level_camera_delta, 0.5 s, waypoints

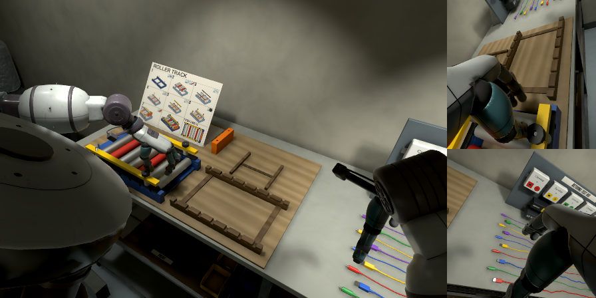R 342 476 378, 0 100 0, 72 0 70, 119, tips 21 -14 152, 30 130 154, 6 130 155. L -187 669 777, 0 100 -1, -100 0 -5, 37, tips 13 -28 153, 30 -85 154, 6 -86 154. Base. Camera 795, 3 59 81, 100 -6 0

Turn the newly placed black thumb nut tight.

R500500498500500500500t500500500 L472500474500500500496t510497501m500500500 B500500500
